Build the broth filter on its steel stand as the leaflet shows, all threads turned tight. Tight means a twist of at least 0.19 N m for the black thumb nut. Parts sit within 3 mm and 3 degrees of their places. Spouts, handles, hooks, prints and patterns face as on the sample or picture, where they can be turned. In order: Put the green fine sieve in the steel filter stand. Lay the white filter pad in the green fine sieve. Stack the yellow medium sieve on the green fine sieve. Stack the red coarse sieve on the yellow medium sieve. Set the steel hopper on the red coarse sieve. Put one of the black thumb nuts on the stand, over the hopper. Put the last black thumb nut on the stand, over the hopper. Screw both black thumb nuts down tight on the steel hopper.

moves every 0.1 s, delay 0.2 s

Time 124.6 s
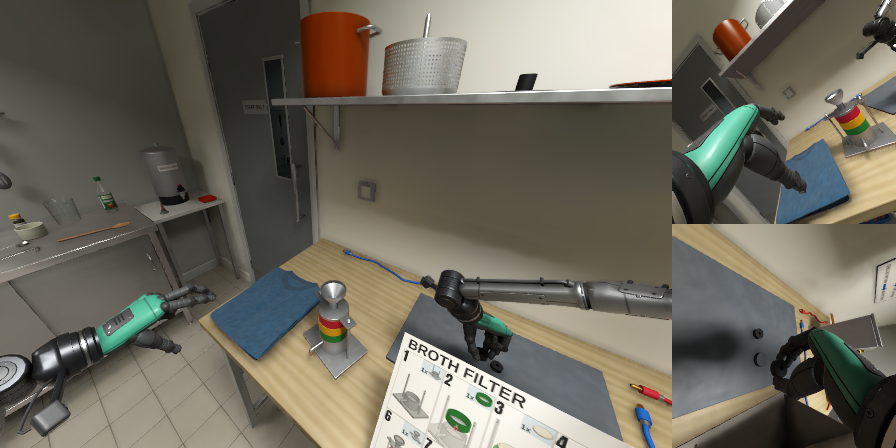C528 R585631339512594468594500534021t514529624i524566625m506563625r490543556l478542551e604543292 L425599332541575553454567441096t515512623i524395624m506394625r490460566l479461560e417607220

R451481521500484500500e473493520 Le502502501
R451480521500484500500e471492519
R452482520500483500500e471494517
R451480521501483501500e471493515
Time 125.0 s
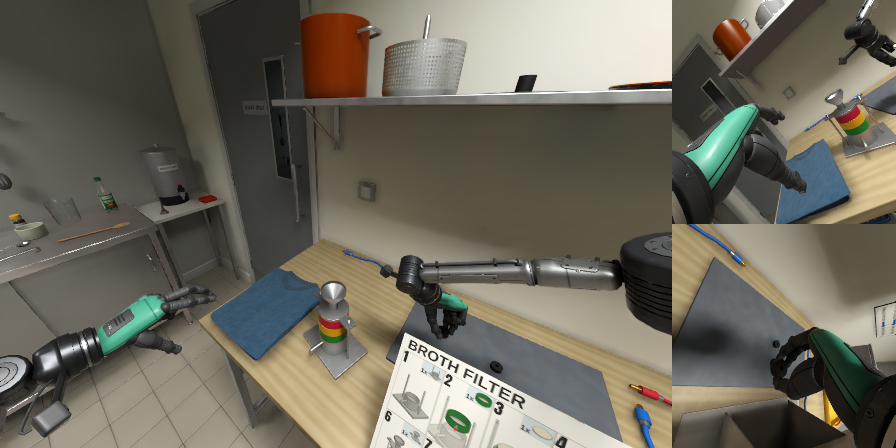C528 R564623348519594471583500555021t514529624i524566625m506563625r490543556l478542551e592540301 L425600332541575553454567441096t515512623i524395624m506394625r490460566l479461560e417608220

R451481521501484501500e469493514
R451481521500484500500
R451481521500483500500
R451481520500483500500
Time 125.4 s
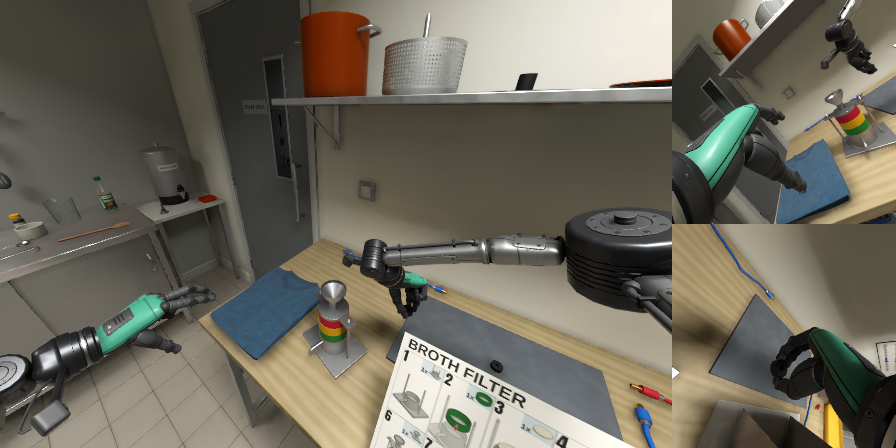C528 R543614358525594477567500574021t514529624i524566625m506563625r490543556l478542551e579536307 L425599332541575553454567441096t515512623i524395624m506394625r490460566l479461560e417607221

R452481520501484500500t503516495i499491498m499493497
R452481520501484500500t503518495m499492497e465492505
R452481521501483501500t504520493i498489497m500491496e466491503
R452481521500483501500
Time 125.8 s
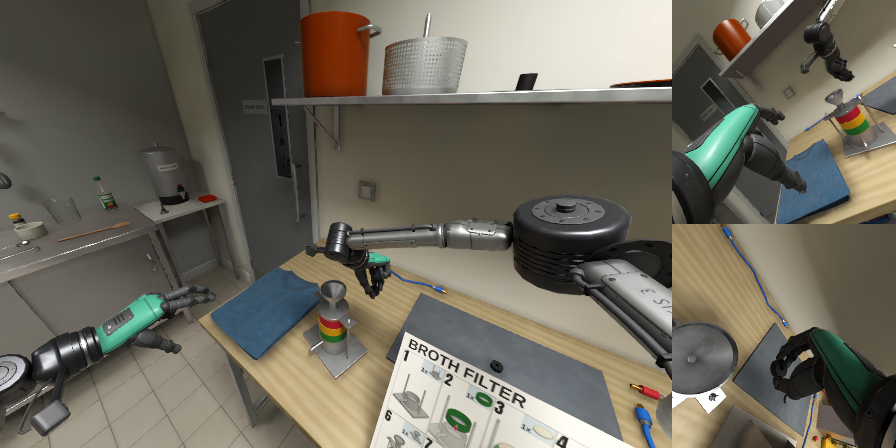C528 R522606367531594483547500588020t514529624i524566625m506563625r490543556l478542551e563534311 L425599332541575553454567441096t515512623i524395624m506394625r490460566l479461560e417607220

R452480521500483500500t503519494
R453484520501484500500
R458498517501486501500
R467515514501489501500
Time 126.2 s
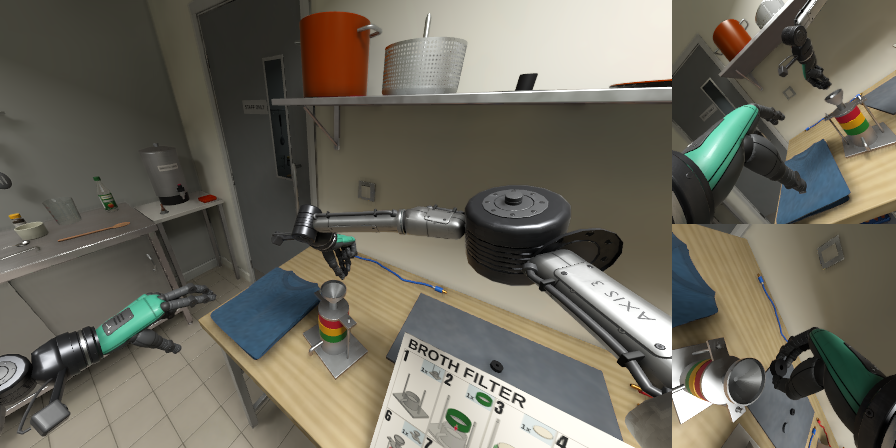C528 R501598377534594491523501597020t515530624i524567625m507563625r490543556l478542551e547533311 L425599332541575553454567441096t515512623i524395624m506394625r490460566l479461560e417607220

R482533509501494500500
R495543503
R501538500
R502525500501500501500e500519499
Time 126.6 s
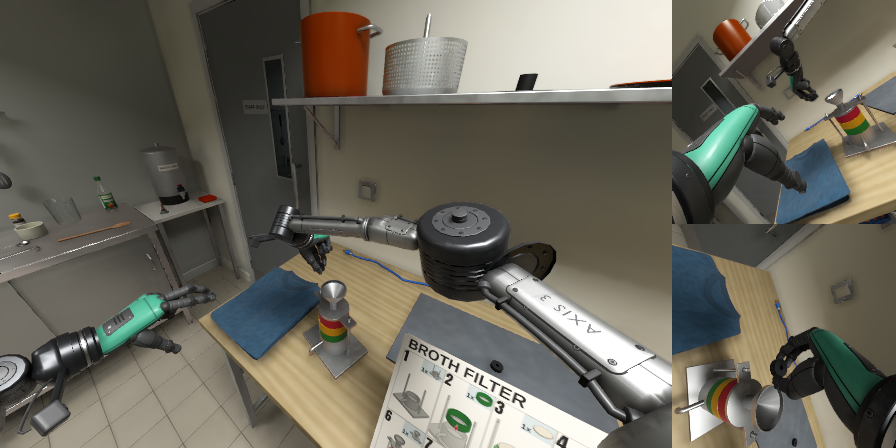C528 R490606382535594496510501599020t515530624i524567625m507563625r490543556l478542551e537542309 L425599332541575553454567441096t515512623i524395624m506394625r490460566l479461560e418607220

R502513500t501513497i499492498m499495499e502515500
R502505500e503509500
R500501500t501513496
hold
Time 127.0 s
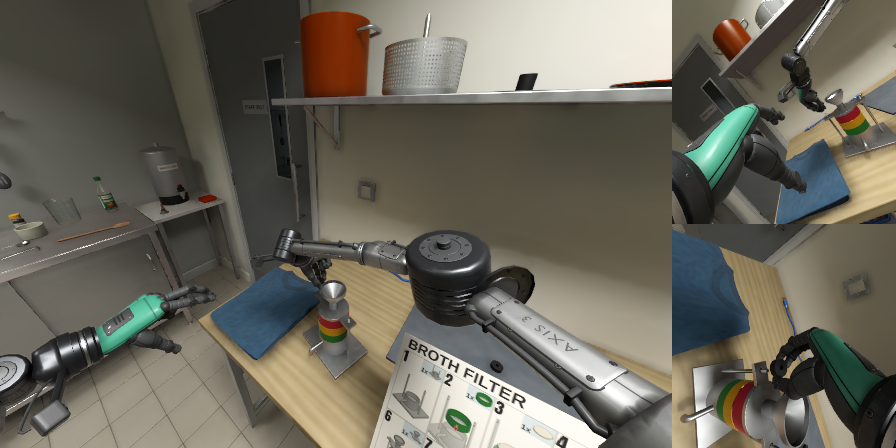C528 R490616382534594497510500599020t515529624i524567625m506563625r490543556l478542551e537548308 L425600332541575553454567441096t515512623i524395624m506394625r490460566l479461560e417607220

hold
hold
R501502498500500503500
R502503497501500506500
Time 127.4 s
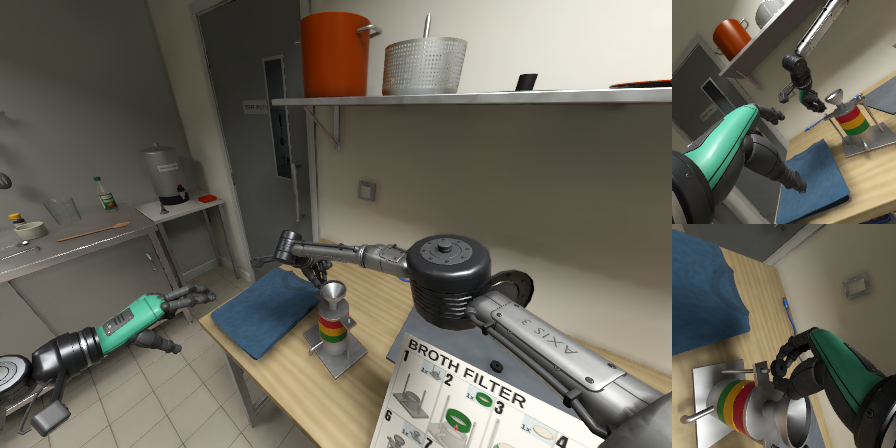C528 R490616382534594497510500599020t515529624i524567625m506563626r490543556l478542551e537549308 L425600332541575553454567441096t515512623i524395624m506394625r490460566l479461560e417607220

R502504497501500505500
R501505498
R500506499500500501500
R500505500
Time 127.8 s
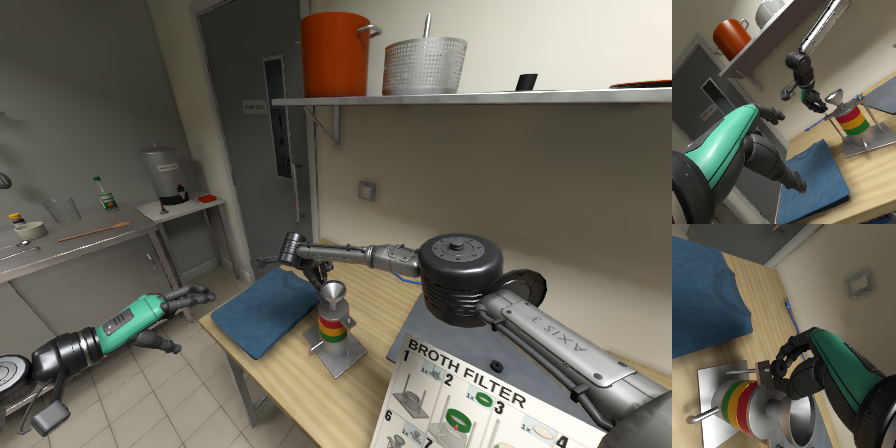C528 R490618381529596498510499599020t515529624i524567625m506563626r490543556l478542551e541549309 L425599332541575553454567441096t515512623i524395624m506394625r490460566l479461560e417607220

R500504500
R500504500
R500503500
hold
